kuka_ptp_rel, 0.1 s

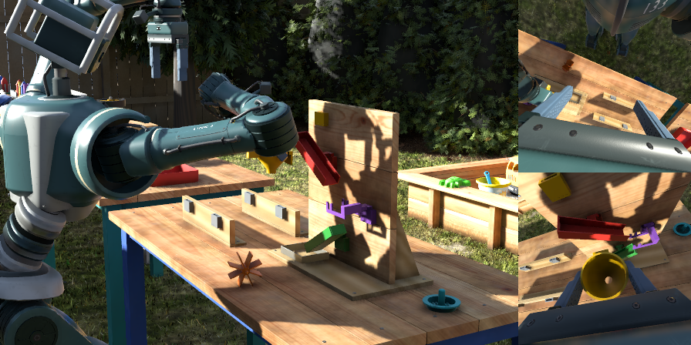R joints 108 56 -84 133 -112 92 87, 448 -200 297, 70 -6 -71, -17 -98 -8, 71. L joints 157 11 -108 84 -25 98 -113, 298 3 471, 0 0 -100, 0 100 0, 110. Torso joints 262. Base. Camera -635 -1580 594, 59 78 -19, 80 -60 -1

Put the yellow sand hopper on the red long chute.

R: PTP_REL {A1 1.88, A2 -1.24, A3 0.88, A4 -3.97, A5 2.30, A6 0.30, A7 -2.85}
R: GRIP(61.0)
L: PTP_REL {A1 -0.03, A2 0.08, A3 -0.03, A4 0.13, A5 -0.03, A6 -0.09, A7 -0.01}
